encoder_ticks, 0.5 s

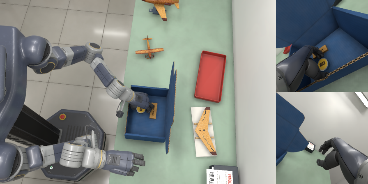R joints -27 57 17 121 -22 -106 -13, 514 -153 303, 47 0 -88, 88 -1 47, 24, tips 15 27 124, 24 67 126, 6 66 125, -10 40 66, -21 39 60. L joints 42 48 -77 105 22 -85 47, 508 130 21, 0 0 -100, -100 0 0, 58, tips 15 -10 125, 24 -83 125, 6 -84 126, -10 -41 62, -22 -39 56. Torso joints 502. Base. Camera 532 -238 1224, -4 36 -93, 99 10 0
1744,2692,2245,3423,1794,840,1902,24,15,27,124,24,67,126,6,66,125,-10,40,66,-21,39,60,2529,2589,1166,3246,2296,1086,2587,58,15,-10,125,24,-83,125,6,-84,126,-10,-41,62,-22,-39,56,502,0,0,2048

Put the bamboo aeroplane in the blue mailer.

1743,2690,2245,3424,1794,841,1903,24,15,27,125,24,67,125,6,65,125,-10,40,65,-21,39,60,2505,2681,1258,3330,2350,991,2603,41,15,-21,125,24,-71,125,6,-72,126,-10,-41,66,-21,-39,59,503,0,0,2048
